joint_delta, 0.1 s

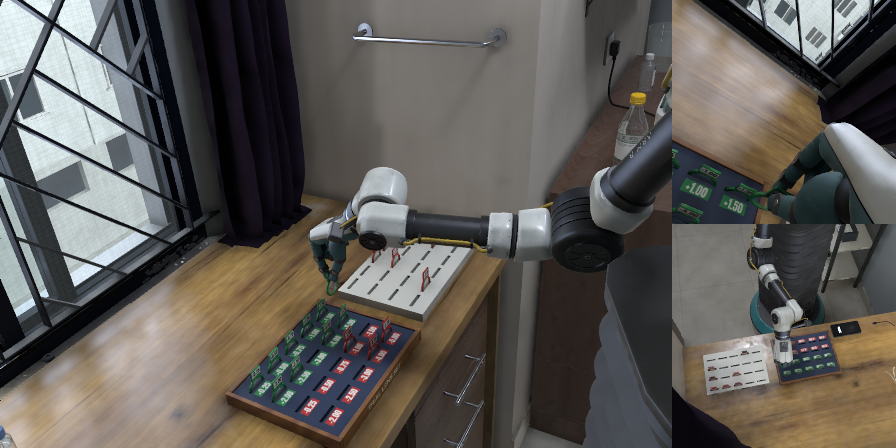R joints 16 21 77 1 -56 30, 530 -445 873, 7 -3 -100, 87 -49 7, 0, tips 15 41 125, 16 55 126, 7 44 67, -10 41 59, -22 41 53. Torso joints 447. Base. Camera 315 503 1531, 18 -85 -50, -98 -15 -9

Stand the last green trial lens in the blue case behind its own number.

R509425517422475511500t501508498i501492497m500500500r500500500l500500500 B500500500
